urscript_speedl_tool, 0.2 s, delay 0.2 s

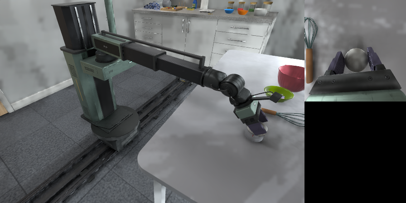R 388 434 446, 59 71 -39, -55 0 -84, 61. Camera 496, -1 58 81, 100 2 0

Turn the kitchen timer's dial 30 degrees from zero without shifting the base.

speedl(in_tool([0.000, 0.001, 0.000, -0.28, 0.00, 0.27]), a=5)
rq_move(118)
